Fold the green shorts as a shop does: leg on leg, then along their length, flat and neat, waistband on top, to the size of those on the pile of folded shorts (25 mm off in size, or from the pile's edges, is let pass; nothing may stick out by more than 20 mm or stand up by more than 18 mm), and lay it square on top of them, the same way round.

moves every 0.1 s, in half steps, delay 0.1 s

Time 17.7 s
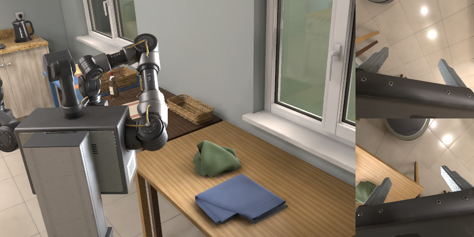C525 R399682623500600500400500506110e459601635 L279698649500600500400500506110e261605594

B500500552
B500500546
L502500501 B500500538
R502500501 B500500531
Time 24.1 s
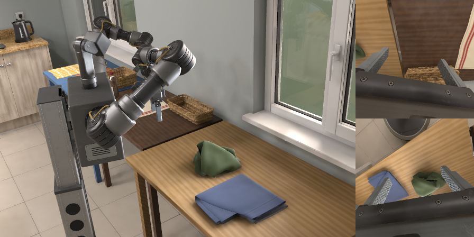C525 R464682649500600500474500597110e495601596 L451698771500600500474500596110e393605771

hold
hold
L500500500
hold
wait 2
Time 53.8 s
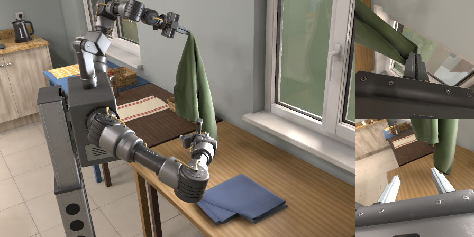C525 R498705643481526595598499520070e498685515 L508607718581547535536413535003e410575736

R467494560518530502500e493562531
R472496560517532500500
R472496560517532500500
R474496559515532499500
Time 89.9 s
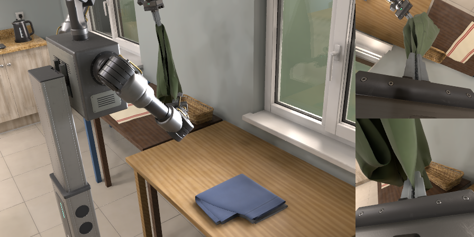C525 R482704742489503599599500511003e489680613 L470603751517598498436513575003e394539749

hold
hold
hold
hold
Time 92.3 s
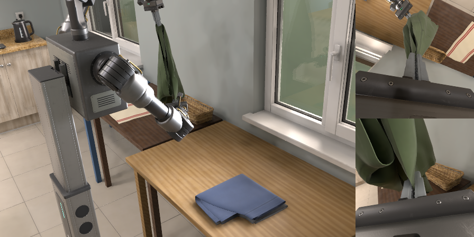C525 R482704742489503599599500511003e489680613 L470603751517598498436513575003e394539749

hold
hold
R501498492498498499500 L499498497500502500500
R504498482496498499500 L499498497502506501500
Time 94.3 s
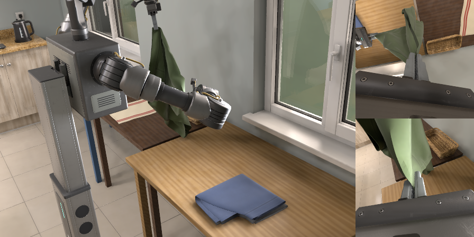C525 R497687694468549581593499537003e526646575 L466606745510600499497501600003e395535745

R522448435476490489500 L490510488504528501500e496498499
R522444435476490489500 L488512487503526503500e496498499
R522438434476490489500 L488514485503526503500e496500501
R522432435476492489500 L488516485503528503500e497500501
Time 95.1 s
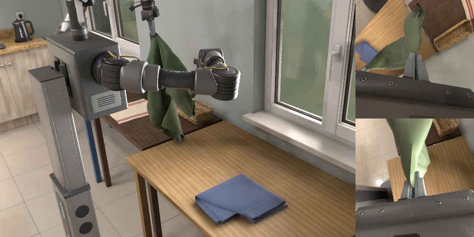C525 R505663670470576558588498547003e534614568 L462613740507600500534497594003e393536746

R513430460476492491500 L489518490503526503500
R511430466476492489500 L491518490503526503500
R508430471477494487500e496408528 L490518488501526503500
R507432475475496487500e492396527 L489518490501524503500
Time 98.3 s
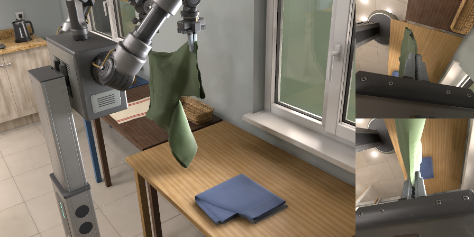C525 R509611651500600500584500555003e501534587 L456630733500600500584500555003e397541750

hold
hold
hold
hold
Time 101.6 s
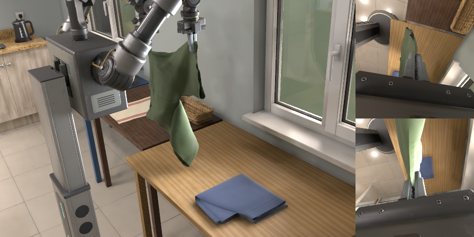C525 R509611651500600500584500555003e501534587 L456630733500600500584500555003e397541750

hold
hold
hold
R499498496 L499498497
R501496492 L498498493
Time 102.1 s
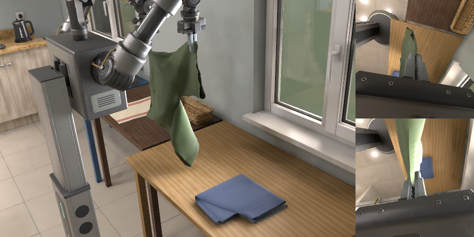C525 R509611651500600500584500555003e501534587 L456630733500600500584500555003e397541750

R500496487 L498496487
R500496483 L500496483
R499494478 L499494480
R500494477 L497494478
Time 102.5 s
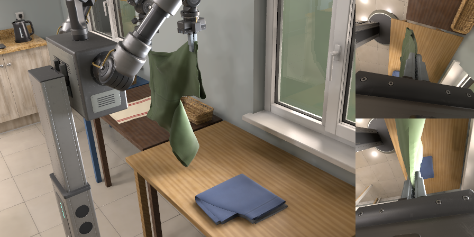C525 R510611649500600500584500555003e501534584 L456629731500600500584500555003e397541749

R500494472 L499494474
R500494470 L498494471
R500492466 L497494467
R500492464 L499494463
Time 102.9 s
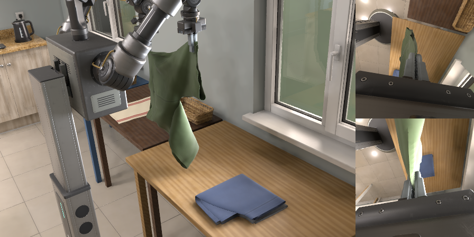C525 R510610644500600500584500555003e501534580 L456628727500600500584500555003e398540748

R497494461 L499494461
R498494459 L497494461
R497496456 L495496460
R497496456 L494496457
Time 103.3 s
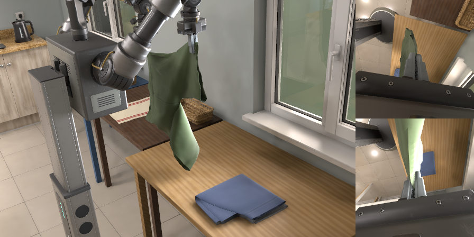C525 R510609637500600500584500555003e501534573 L455627719500600500584500555003e400539746

R496496454 L495496456
R496496454 L495496456e512488479
R496496454 L493498455499502502500e512488479
R496498454 L494498453e512490479
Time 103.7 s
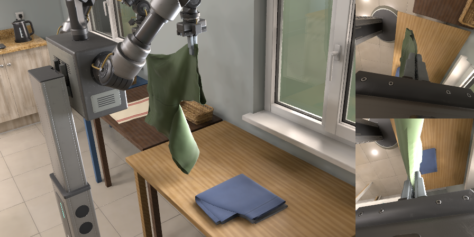C525 R509608628500600500584500555003e501535564 L454627711500600500584500555003e402537743

R494498453 L493498455e513494481
R494498453 L493498455e513492481
R493498450 L490500452e513492481
R491500448 L489500449e516492478
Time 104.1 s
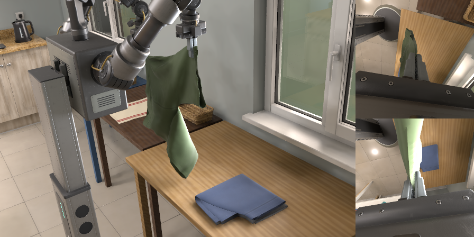C525 R508608619500600500584500555003e500536556 L453627702500600500584500554003e405535739

R488502445 L488502446e517494476
R485504441 L486504444e518492475
R485506441 L485506443
R486506446 L486506446
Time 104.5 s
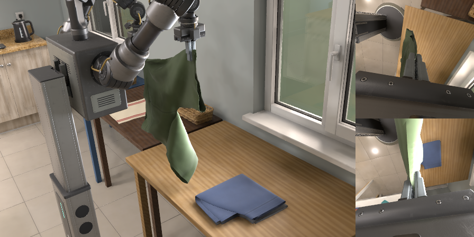C525 R506609607500600500584500555003e497540542 L451627690500600500584500554003e409533732

R487506453e486516452 L487508455
R488508464 L490510464
R493510478 L493512478
R497514490 L496514492
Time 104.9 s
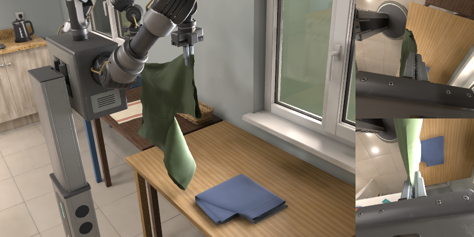C525 R504610599500600500584500555003e496542536 L449629682500600500584500554003e412533729

R504524501 L503522503
R509534510 L509532510
R516544514 L514542514
R517548517 L517548517
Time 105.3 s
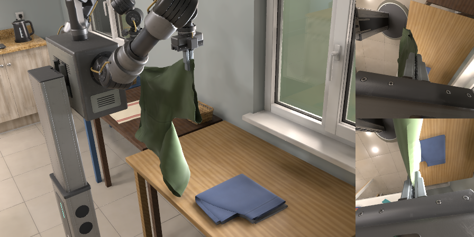C525 R504615598500600500584500555003e498545535 L449633682499600500584500554003e415535729

R519550518 L519548518e531528507
R518546520 L517546519e530526507
R517542519 L517542519e527526508
R516536521 L514540520e523528513
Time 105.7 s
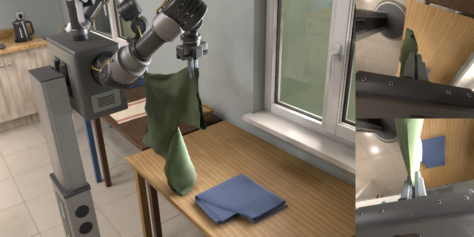C525 R508626602500600499584501555003e505549540 L453644685499600500584501554003e423542731

R516536525 L514538524e519528513
R518534528 L514536526e515526516
R517534530 L515534529e513526517
R517532530 L514532531e512526519
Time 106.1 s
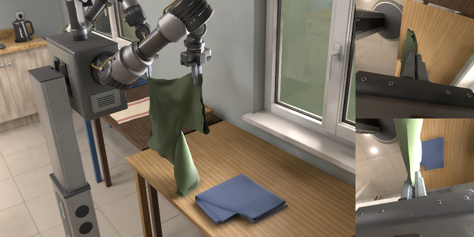C525 R511632606500600500584500555003e509551545 L456650689499600500584501554003e426546733

R515530533 L512530530e510526519
R515528533 L510530531e508524520
R514526533 L510530531e504524518
R511526534 L509526533e501522520
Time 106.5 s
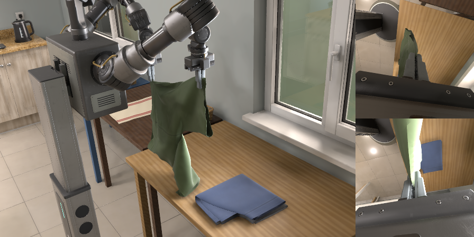C525 R515638612500600499584500555003e514552552 L458657695499600500584501554003e428552737

R511526534 L509526533e501522520
R510524536 L509524533e501520520
R510524536 L508524535e499522521
R510522538 L508524537e497520520
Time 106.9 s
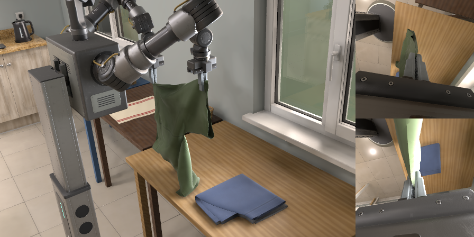C525 R517644620500600500584500555003e518555562 L461663702499600500584501554003e428557742

R510522538 L505524538e494520521
R509522539 L505522538e494520521
R506522541 L505522538e494520521
R506522541 L506522541e492518521
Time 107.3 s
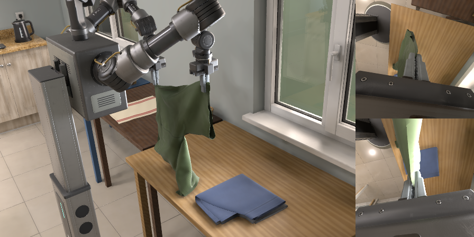C525 R519648626500600500584500555003e520556569 L462667709499600500584501554003e427560745

R506520541 L505520540
R505518540 L503518539e490526528
R503516539 L503516537e488534534
R503516539 L503516537
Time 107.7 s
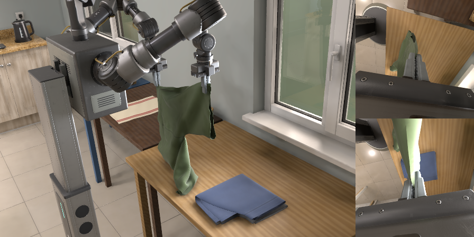C525 R520653635500600500584500555003e522559580 L463671718499600500584501554003e425567752

R503516537 L501516537
R504514536 L501512537
R503512533 L500510534
R500508530e497500531 L500508530e486520520
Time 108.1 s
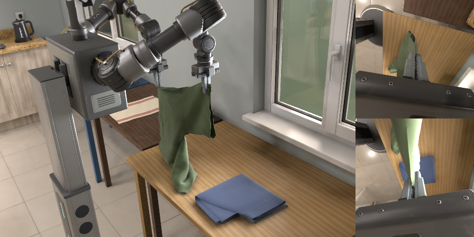C525 R521656643500600500584500555003e522561587 L464674725499600500584501554003e423570756

R499508527 L499508527e488524521
R499506525 L499508525e488524521
R500506523 L500506523e491514514
R499504519 L500504517
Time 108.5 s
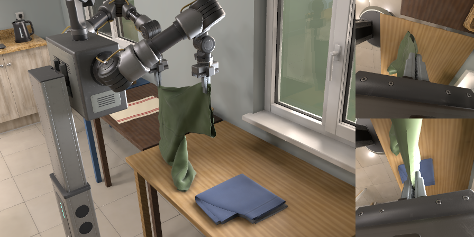C525 R521658648500600500584500555003e522561592 L464676730500600500584500554003e421573759

R500504513 L500502513
R499502508 L499502508
hold
hold
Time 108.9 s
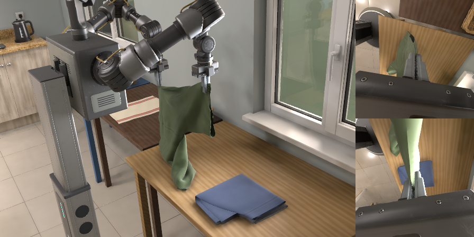C525 R521658651500600500584500555003e522562595 L464677733500600500584500554003e419575760

hold
hold
hold
hold
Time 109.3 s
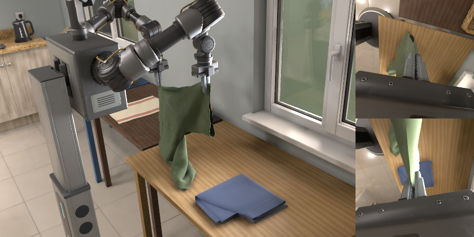C525 R521658651500600500584500555003e522562595 L464677733500600500584500554003e419575761

hold
hold
hold
hold
B498500500
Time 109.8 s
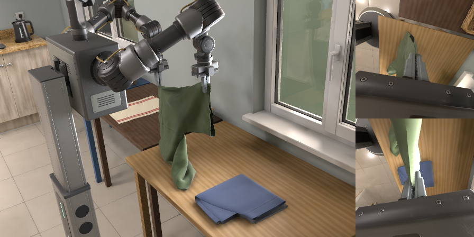C525 R521658651500600500584500555003e522562595 L464677733500600500584500554003e419575760

B490500500
L498498499 B478500500
B465500500
B454500500
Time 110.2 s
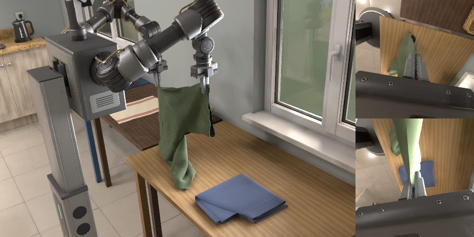C525 R519659649499600499584501555003e518562592 L461678731499600500584501554003e416575758

B445500500
B439500500
B436500500
R502500501 B437500500
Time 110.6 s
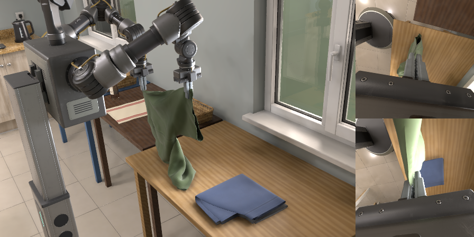C525 R496658634500600500584500555003e494562576 L438677716500600500584500554003e391575742

B441500500
B446500500
B454500500
B466500500
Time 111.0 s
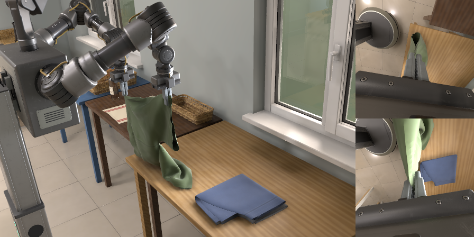C525 R477658622500600500584500555003e478562566 L420677704500600500584500554003e376575732

B479500500
hold
hold
hold
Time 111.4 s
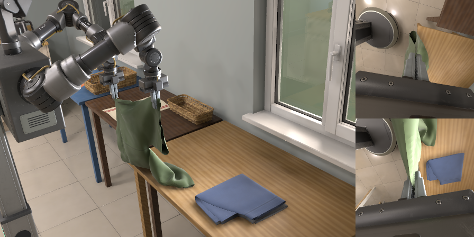C525 R468658616500600500584500555003e470562561 L411676698500600500584500554003e367575726

hold
hold
hold
hold
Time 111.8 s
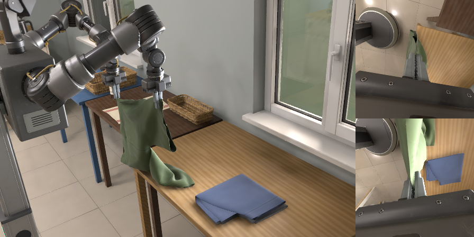C525 R470659617500600500584500555003e470562561 L412677699499600500584500554003e368575727

hold
hold
hold
hold
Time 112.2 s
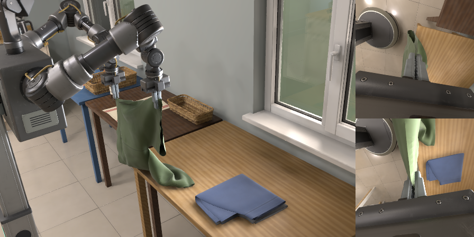C525 R470659617500600500584500555003e470562561 L412677699499600500584500554003e368575727

hold
hold
hold
hold
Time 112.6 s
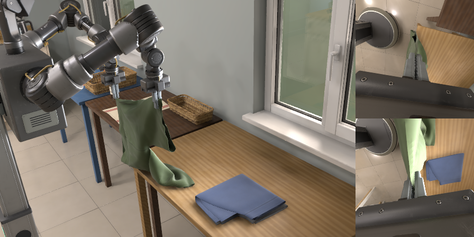C525 R469658617500600500584500555003e470562561 L412677699500600500584500554003e368575727

hold
L500498500
hold
hold
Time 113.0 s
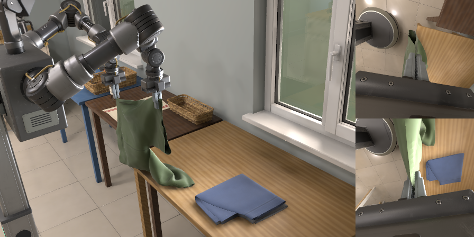C525 R470659617500600500584500555003e470562561 L412677699499600500584500554003e368575726

hold
R500500500
hold
hold
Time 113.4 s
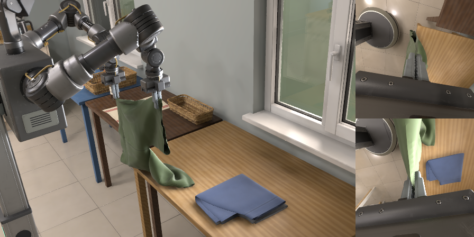C525 R469658617500600500584500555003e470562561 L412677699500600500584500554003e368575726

hold
hold
hold
hold
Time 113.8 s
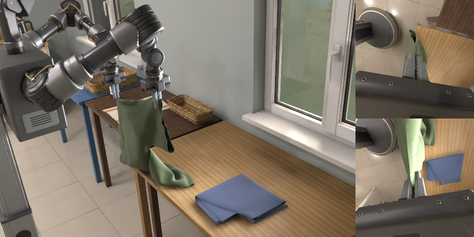C525 R469659617500600500584500555003e470562561 L412677699500600500584500554003e368575726

hold
hold
hold
hold
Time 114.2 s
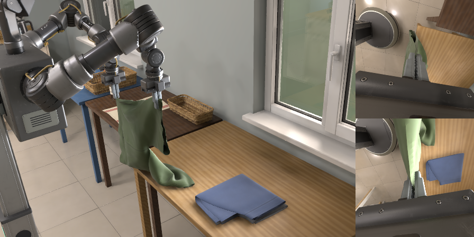C525 R469659617500600500584500555003e470562561 L412677699500600500584500554003e368575726

hold
hold
hold
hold
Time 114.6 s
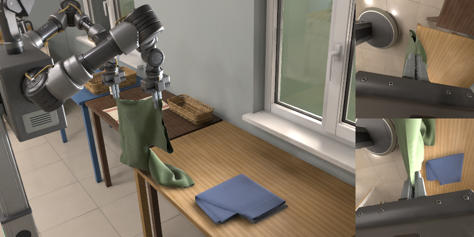C525 R469659617500600500584500555003e470562561 L412677699500600500584500554003e368575726

hold
hold
hold
hold
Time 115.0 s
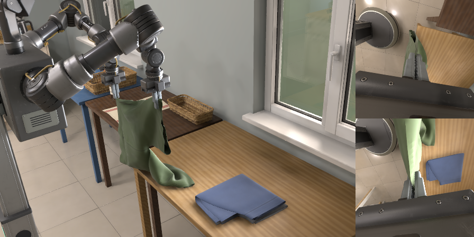C525 R469659617500600500584500555003e470562561 L412677699500600500584500554003e368575726

hold
hold
hold
hold
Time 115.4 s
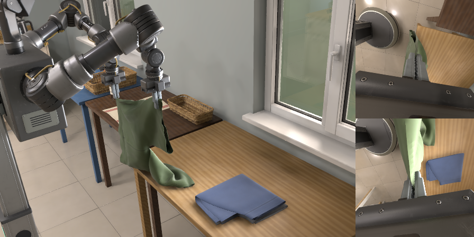C525 R469659617500600500584500555003e470562561 L412677699500600500584500554003e368575726

hold
hold
hold
R495494490 L497498490
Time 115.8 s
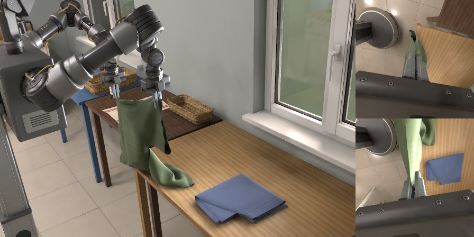C525 R469659617500600500584500555003e470562561 L412677699500600500584500554003e368575726

R490490479 L495496479
R485484465 L492494463
R484482451 L493494450
R482480444 L491494443
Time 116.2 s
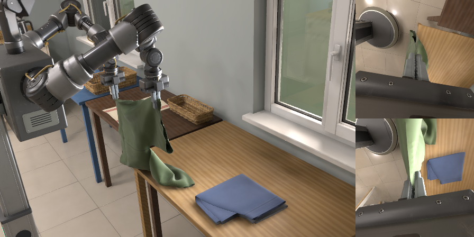C525 R468657614500600500584500555003e470561557 L411676696500600500584500554003e369574726

R483484443 L491496443
R483486443 L491498443
R485490443 L491500443500498500500
R485494443 L491500443
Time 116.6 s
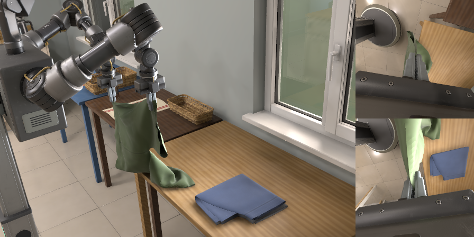C525 R464654601500600500584500555003e470558544 L409676683500600500584500554003e375574720

R485498441 L491500443e530494471
R489502438 L491502443e531496467
R490504439 L492504442e533500467
R492508440 L493508444e533504467
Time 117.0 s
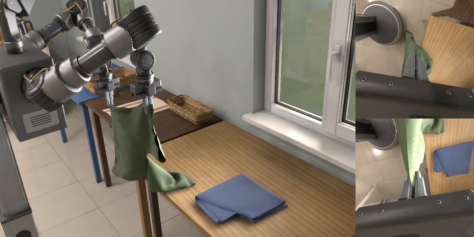C525 R462654592500600500584500555003e469559535 L408676674500600500583500555003e379573716

R493508444 L493510449e533508467
R495508456 L494508459e526506471
R495506468 L494506470e518504479
R496504482 L495502483e510502489
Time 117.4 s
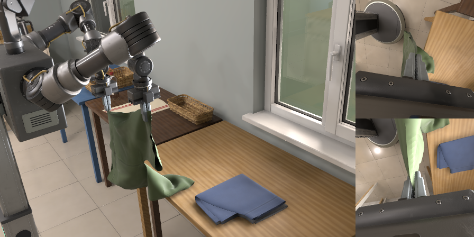C525 R461656580500600500584500555003e469561524 L407678663500600500583500555003e386574709

Le504500495
hold
hold
hold
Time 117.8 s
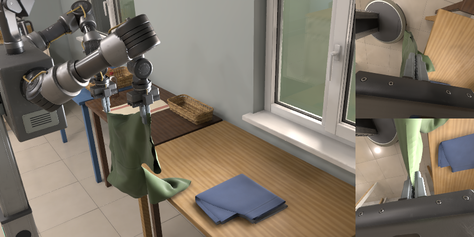C525 R460656578500600500584500555003e469562523 L406678661500600500583500555003e387574708

L500500500
hold
hold
hold
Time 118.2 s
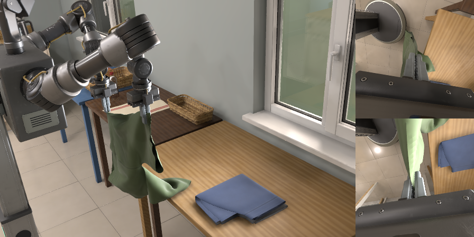C525 R460656578500600500584500555003e469562523 L406678661500600500583500555003e387574708

hold
hold
hold
hold
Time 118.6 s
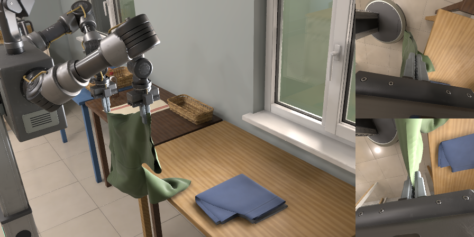C525 R460656578500600500584500555003e469562523 L406678661500600500583500555003e387574708

R500502500 L500502500
R500510500e498506499 L500510500e500510500
R500522500e496518499 L498522499e500522500
R500532500e496532499 L498534499e498534499
